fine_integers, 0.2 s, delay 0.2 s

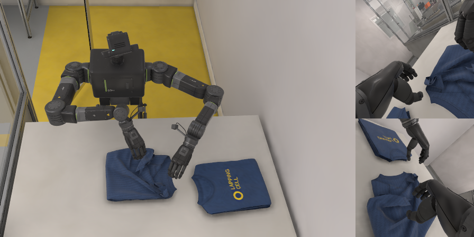R 512 97 937, 3 2 -100, 83 55 4, 45, tips 15 17 124, 21 77 125, 4 77 125, -13 77 122, -27 80 109. L 638 262 943, 25 -18 -95, -78 54 -31, 45, tips 15 -17 125, 21 -77 126, 4 -77 125, -13 -77 122, -28 -80 109. Base. Camera 1600 71 2465, -64 12 -76, 9 99 8
51161,9671,93672,14793,27500,501,4520,1532,1662,12443,2107,7685,12521,418,7679,12531,-1269,7731,12167,-2747,7967,10939,63800,26211,94306,-13758,26326,-4203,4485,1517,-1711,12456,2125,-7697,12552,419,-7695,12497,-1252,-7732,12170,-2778,-7970,10949,0,0,0

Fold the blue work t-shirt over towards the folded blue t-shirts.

53812,6245,93628,13481,28199,680,5003,1541,1401,12441,2104,7920,12520,421,7904,12527,-1266,7964,12168,-2741,8182,10932,62200,24278,94262,-13157,26924,-3721,5018,1526,-1400,12454,2122,-7932,12551,421,-7923,12494,-1249,-7965,12170,-2770,-8183,10942,1,-2,1
